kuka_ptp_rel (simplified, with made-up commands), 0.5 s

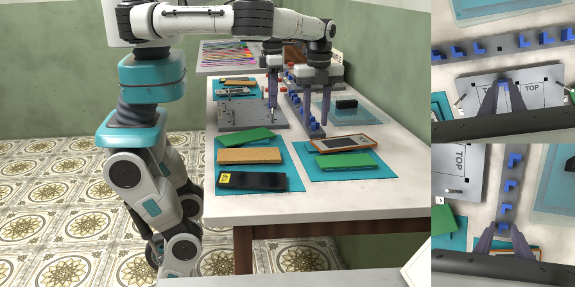R joints 92 32 -103 83 -87 79 -40, 523 -173 36, 0 0 -100, 100 2 0, 39. L joints 105 14 -118 98 -79 65 78, 428 37 36, 1 0 -100, 1 -100 0, 23. Torso joints 347. Base. Camera 247 -1225 437, -2 92 -40, 100 0 -5

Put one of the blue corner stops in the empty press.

R: PTP_REL {A1 -0.46, A2 -0.06, A3 -0.14, A4 -0.03, A5 -0.34, A6 -0.40, A7 0.09}
R: GRIP(19.8)
L: PTP_REL {A1 -0.30, A2 -0.06, A3 -0.19, A4 -0.10, A5 -0.34, A6 -0.27, A7 0.06}
L: GRIP(33.5)
